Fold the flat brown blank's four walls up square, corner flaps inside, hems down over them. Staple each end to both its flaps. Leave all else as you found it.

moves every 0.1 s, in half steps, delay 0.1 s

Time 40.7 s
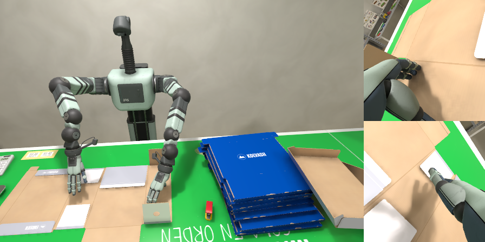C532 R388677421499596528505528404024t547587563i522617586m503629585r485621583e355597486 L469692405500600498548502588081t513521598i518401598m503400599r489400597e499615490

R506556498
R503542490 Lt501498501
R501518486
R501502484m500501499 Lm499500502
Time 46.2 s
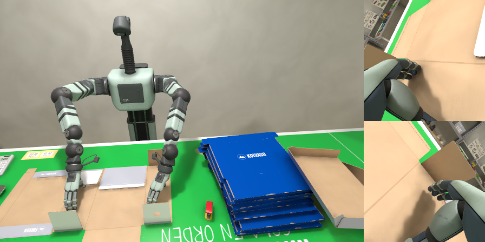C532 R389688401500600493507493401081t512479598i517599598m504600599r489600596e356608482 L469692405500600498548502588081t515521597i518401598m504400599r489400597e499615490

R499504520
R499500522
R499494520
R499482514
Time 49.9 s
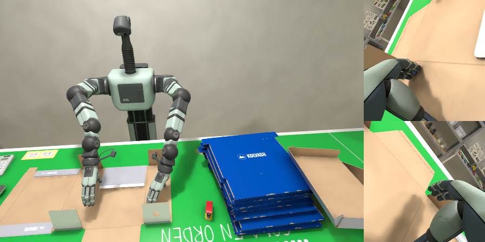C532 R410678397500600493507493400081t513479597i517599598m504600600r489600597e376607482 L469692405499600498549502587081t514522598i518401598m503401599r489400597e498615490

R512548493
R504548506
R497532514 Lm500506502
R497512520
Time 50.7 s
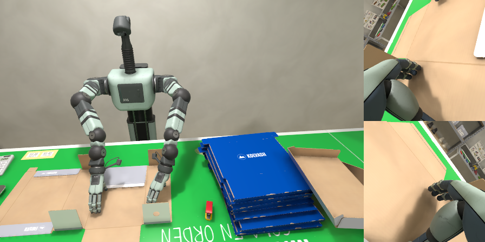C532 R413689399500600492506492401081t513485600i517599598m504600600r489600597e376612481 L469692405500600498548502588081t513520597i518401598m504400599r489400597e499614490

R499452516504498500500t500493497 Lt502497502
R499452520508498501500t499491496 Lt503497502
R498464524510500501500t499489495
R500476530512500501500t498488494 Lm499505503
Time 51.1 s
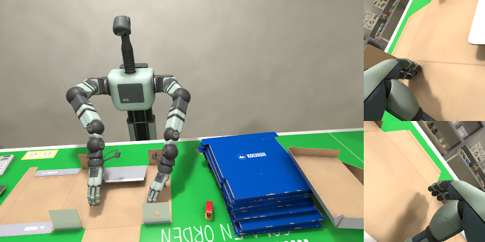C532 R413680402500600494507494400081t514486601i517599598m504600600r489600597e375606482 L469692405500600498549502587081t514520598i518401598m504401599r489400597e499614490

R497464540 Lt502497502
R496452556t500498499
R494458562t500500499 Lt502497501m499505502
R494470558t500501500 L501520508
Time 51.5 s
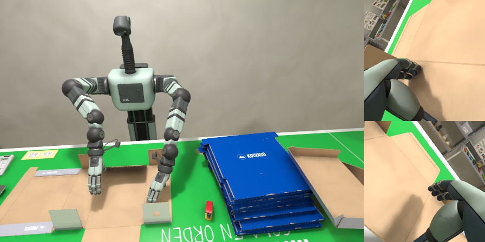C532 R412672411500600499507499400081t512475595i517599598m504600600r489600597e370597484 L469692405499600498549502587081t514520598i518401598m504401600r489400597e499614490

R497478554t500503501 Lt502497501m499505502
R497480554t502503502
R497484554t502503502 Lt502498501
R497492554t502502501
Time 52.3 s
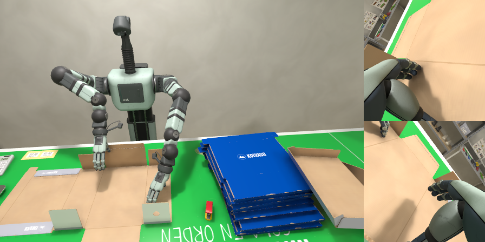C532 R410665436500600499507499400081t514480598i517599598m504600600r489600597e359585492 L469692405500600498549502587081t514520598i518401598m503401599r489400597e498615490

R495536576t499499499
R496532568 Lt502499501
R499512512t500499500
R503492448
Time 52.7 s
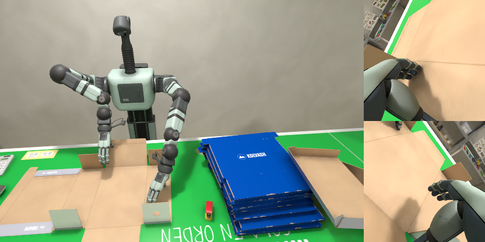C532 R409672452500600499507499400081t513480598i517599598m504600600r489600597e358584492 L469692405500600498549502587081t514520598i518401598m503401599r489400597e498615490

R505480416e503518488
R507478414 Lm499504502
R507478414
R507478418 Lt501498501
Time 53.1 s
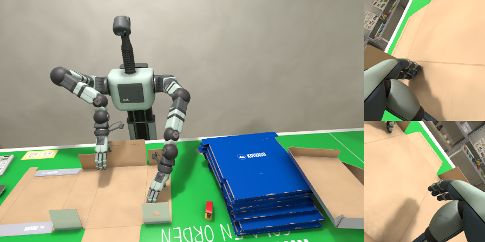C532 R410669437500600500507500400081t513479598i517599598m504600600r489600597e359586491 L469692405500600498549502587081t514521598i518401598m503401599r489400597e498615490

R503486446
hold
Lt500498501
Lm499503502
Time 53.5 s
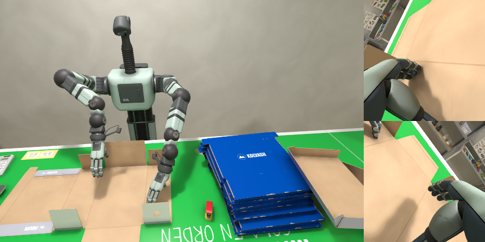C532 R411666425499600500507500400081t513479598i517599598m504600600r489600597e363588489 L469692405499600498549502587081t514521598i518401598m503401599r489400597e498615490

R500502502500502500500 L504514506
R490524507498514500500 L502480506
R477550517496526500500 L500438506504498498500t500498501
R470562524496532502500 L487410515502490500500t499500500m501500500
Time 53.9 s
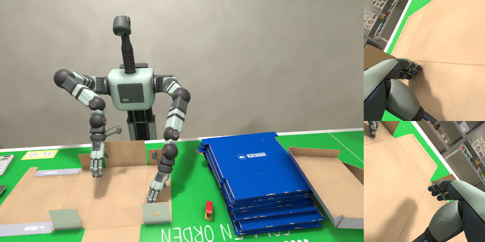C532 R410668426500600499502499400081t513479598i517599598m504600600r489600597e363589489 L469691406500600500549500587081t514520598i518401598m503402600r489400597e499613490

R468560528496532502500 L474410532502480500500t499501500m501497499
R479552523496522500500 L468418538502474500500t499502499m501497498
R491544515 L468422538502472500500t500501499
R497542512e503534486 L468424536502474500500
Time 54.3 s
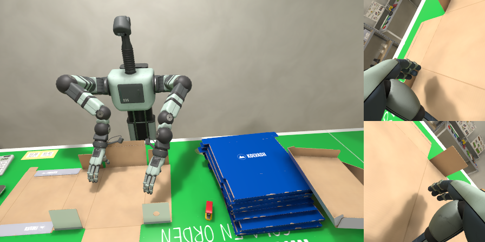C532 R405681430499600496481496402081t513479598i517599598m504600600r489600597e365594486 L465673410500600501537499593081t513520598i518401598m503401600r489400597e500598495

R497540512 L470428534504474500500
R497524514 L476448539502480500500e491468515
R499506518 L481472547500488498500
R501498520 L487484551500492500500
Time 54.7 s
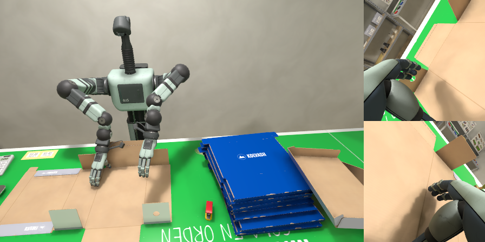C532 R404689433499600496481496402081t513479598i517599598m504600600r489600597e365599484 L459658419500600502517498598081t513520598i518401598m503400599r489400597e499585501

R501498522 L489486549502492500500
R498500538 L487488549502492500500
R495500554 L485488549500492500500
R494498564 L485486549500492500500
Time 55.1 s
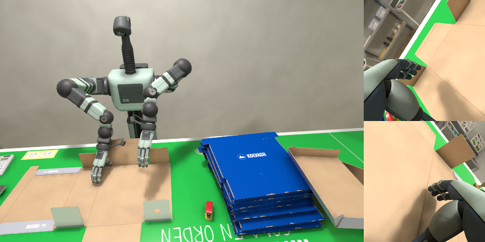C532 R404689439499600496481496402081t513480598i517599598m504600600r489600597e365597485 L457655430500600502511498599081t513520598i518401598m503400599r489400597e501580506

R496498566t499499499 L487486549500492500500
R496500564 L489488549500492498500
R496500564 L487488549502492500500
R496500564 L485488549502492500500
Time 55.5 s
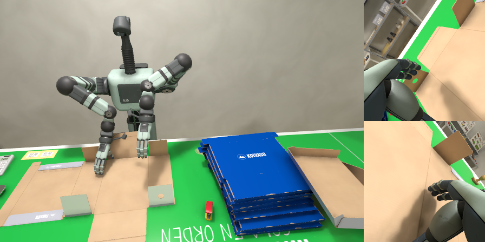C532 R403689453499600496481496402081t513480598i517599598m504600600r489600597e366594486 L454652441500600502505498600081t513520598i518401598m503400599r489400597e501575510

R498500566t500498499e536480508 L487486549500492500500
R498500566e549472513 L487486549500492500500
R498498562e553470519 L487486549500492500500e493488512
R498488534t501499500e529472518 L487488549500492498500e491488511
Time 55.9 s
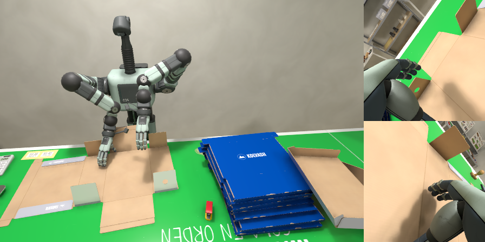C532 R402689465499600496481496402081t513479597i517599598m504600600r489600597e373590488 L452650450500600502499498600081t513520598i518401598m503400599r489400597e500572513

R500476502 L487488547502492498500
R499470486t500500501 L490492529502494500500
R499468482t499501500
R501444478 L498498502
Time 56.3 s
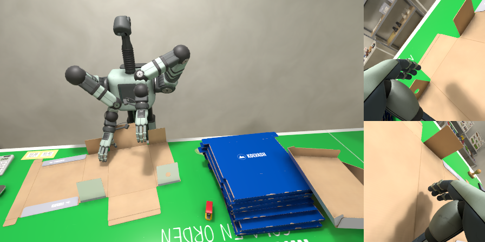C532 R402685468499600496481496402081t513479598i517599598m504600600r489600597e375584491 L450648458500600502493498600081t513520598i518401598m503400599r489400597e498569516

R502416476
R501402478
R501398478e453456543
R502400476e457464539
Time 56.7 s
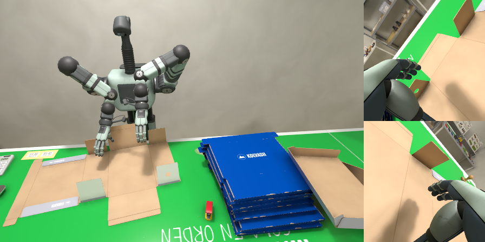C532 R402669463499600496481496402081t512480598i517599598m504600600r489600597e366574499 L450648458500600502493498600081t513520598i518401598m503400599r489400597e498569516

R502406476e468470538
R501440486
R500478496
hold
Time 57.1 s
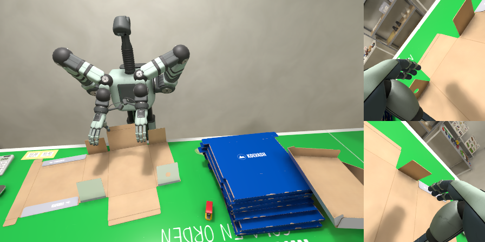C532 R403650458499600496481496402081t512480598i517599598m504600600r489600597e359568507 L449648458500600502493498600081t513520598i518401598m503400599r489400597e498569516

hold
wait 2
L500498504
R498500504 L500498506
hold
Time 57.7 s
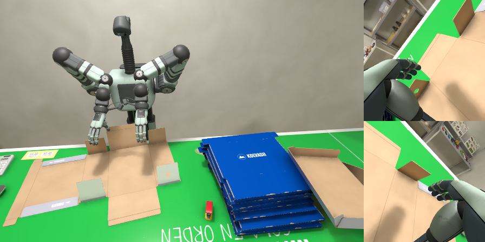C532 R403650458499600496481496402081t512480598i517599598m504600600r489600597e359567507 L449647458500600502493498600081t513520598i518401598m503400599r489400597e498569516

hold
hold
B500500503
B499498512
L500498502 B499496525
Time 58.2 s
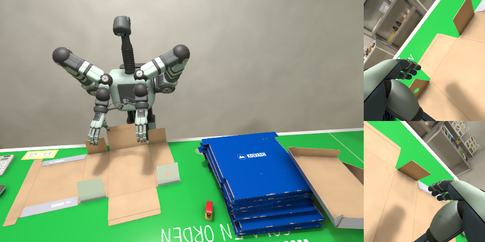C532 R403650458499600496481496402081t512480598i517599598m504600600r489600597e359567507 L450647459500600502493498600081t513520598i518401598m503400599r489400597e499569517

B498494538
R500498504 B498492550
B498490560
B497489567
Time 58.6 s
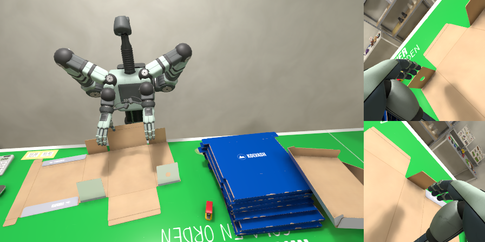C532 R413650457499600496492496400081t512480598i517599598m504600600r489600597e364567501 L460647463500600502482498598081t513520598i518401598m503400599r489400597e502569526

B497488572
B497488573
B497489571
B497490567
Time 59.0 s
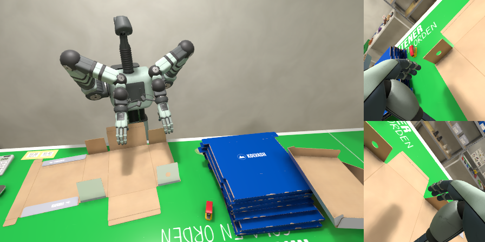C532 R436650459500600496516496401081t512480598i517599598m504600600r489600597e380567489 L480647476499600502459498591081t513520598i518401598m503400599r489400597e505569550

B498490560
B498491551
B498494540
B499496527
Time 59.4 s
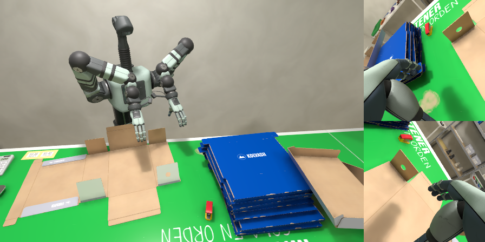C532 R450650464501600496532496405081t512480598i517599598m504600600r489600597e388567485 L491647488499600502445498583081t513520598i518401598m503400599r489400597e505569562

B500498512
hold
hold
hold
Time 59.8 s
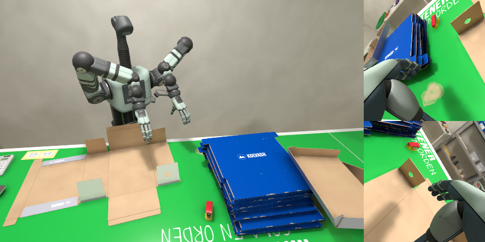C532 R455650465501600496536496407081t512480598i517599598m504600600r489600597e392567483 L494647491499600502441498580081t513520598i518401598m503400599r489400597e504569566

hold
hold
Rt506504503i501502499
Rt535526504i502509495m500507499r500503499
Rt552552494i503516489m500517495r499510495
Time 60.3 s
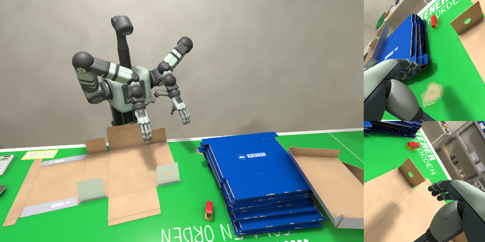C532 R455650465501600496536496407081t517482599i518600597m504600600r489600597e392567483 L494647491499600502441498581081t513520598i518401598m503400599r489400597e504569566

Rt545574476i503513490m500523490r498513493
Rt510580463i503512489m500519489r496517487
Rt483560470r497512490
Rt476533484i501505495
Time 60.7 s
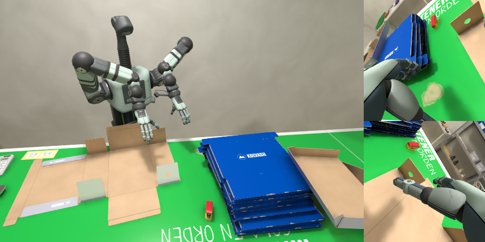C532 R455650465501600496536496407053t572554578i521616586m504623591r487614589e392567483 L494647491499600502441498581081t513520598i518401598m503400599r489400597e504569566

Rt489509497i499497504m500498502
Rt494495506i494476519m499479513r500490508
Rt492481511i492448526m499435512r502453519
Rt483470509i494432517m501417481r505422498
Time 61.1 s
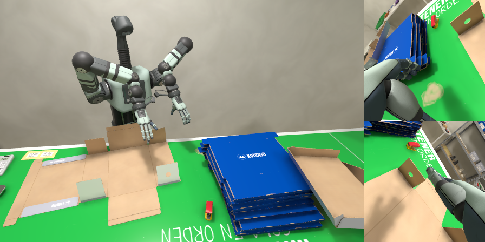C532 R455650465501600496536496407021t550583566i520613589m504621593r485618585e392567483 L494647491499600502441498581081t513520598i518401598m503400599r489400597e504569566

Rt475463499i498445504m502438464r506429464
Rt478470494m502475467
Rt485482495
Rt493492498m500498494
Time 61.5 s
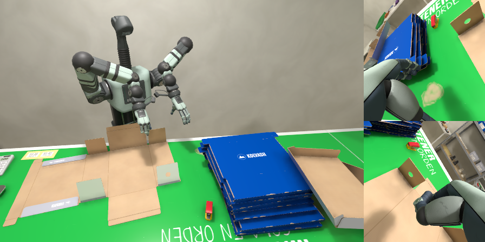C532 R455650465501600496536496407000t526547571i514544606m505538570r491535565e392567483 L494647491499600502441498581081t513520598i518401598m503400599r489400597e504569566

R497500500t497498498i500497499m500499496r500500496 L497500500i500499499r500502501
R491502469498502499500t499499499m500500497 L474510488500506500500t500496502i500503502m500504503r500505503
R481506427494502498500t499499499 L438522470498514499500t500493504i500506504m500507505r500509505
R473510401492504497500t499499499 L417530457498518499500t500490505i500509506m500510505r500510504
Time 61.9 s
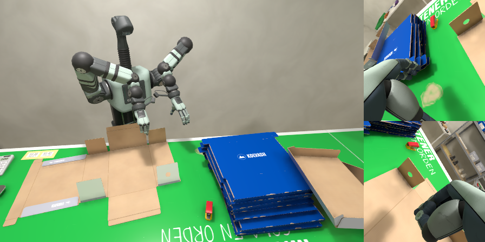C532 R454650463501600496536496407000t520538569i514541605m505536563r492534556e390568482 L492648490499600502442498582081t513520598i518401598m503401600r489402598e503569564

R471512394492504497500 L413532454500518500500t500492504i500510505m500511503r500511503
R471512397492504497500t499500499 L414532455498518499500t500494503i500511504m500511502r500511501
R473510401490504497500 L416532459497518500500t500496502i500512502m500510501r500511500
R475508402490504497500 L417532461497520500500t500494501i500509500m500510500r500510500e460528439
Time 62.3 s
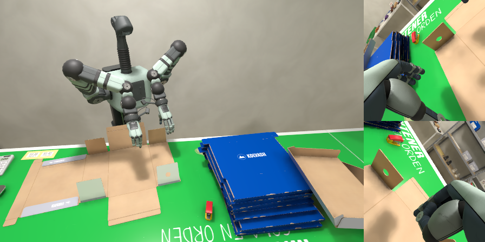C532 R449653440503600491533490406000t519537568i515539604m505537563r492534556e383574474 L474656480500600502454498589081t513510603i518413605m504414605r489415602e494571551

R478508402491504496500 L418532460498520499500t500491501i500509500m500510500r500510500e458532442
R476510401491504496500 L419532458498518499500t500490500i500508500m500511500r500510500
R474510400492504497500 L421532459497518500500t500490500i500510500m500511500r500511500
R475508402491504499500e490538473 L443550473497512500500t500490500i500510500m500507500r500505500
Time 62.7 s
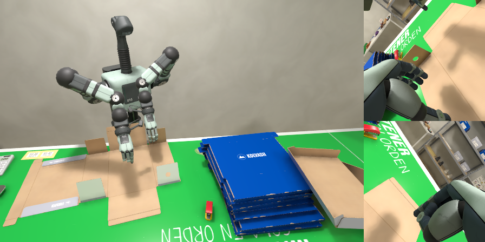C532 R444655417505599484530483406000t518537567i515539604m505537563r492534556e377581468 L455663471501600501468499595062t513500605i518426605m504427605r490429602e483577538

R476508403490504497500 L479576492t500489500i500505500m500505500r500504500
R479510403491504496500 L500592500t500490500i500505500m500504500r500502500
R481510404491502496500 L505594504t500494500i500505500
R490530416488502496500 L502576504t500501500i500501500m500501500
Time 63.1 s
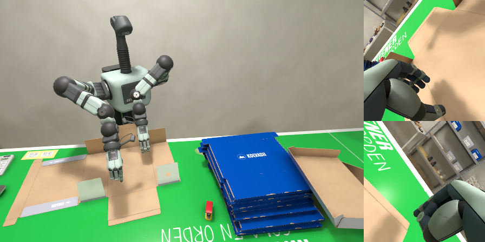C532 R438658394506597478527477406000t518537567i515539604m505537563r492534556e376589463 L447679467500600500473500596041t513488605i518435605m504435605r490435602e477586529

R504558434485502497500 L500550503500500500500t500499500i500501500e507546480
R514574443484500495500 L500526503t500498500i500499500e514534488
R519578447484500495500 L502508504
R516556465488500496500 Li500501500m500501500
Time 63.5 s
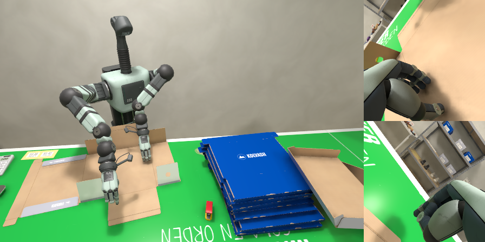C532 R438669377508595469525468409000t518537567i515539604m505537563r492534556e382600458 L447691467500600500473500596038t513487605i518437605m504437605r490436602e478595524

R508522489 Lt500492499i500504500m500502500
Lt500487498i499506499m500503499
R501498506 Lt500488498
Lt500495499i500503499m500501500
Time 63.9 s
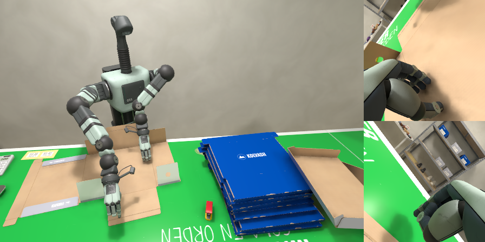C532 R440676371510593464525463410000t518537567i515539604m505537563r492534556e386608457 L447691467500600500473500596031t513482604i518439605m504438605r490436602e478595524

Lt500501500i500499500
Lt500504501m500499501
R504496505 Lt500505501
Lt500505501i500498501m500498501
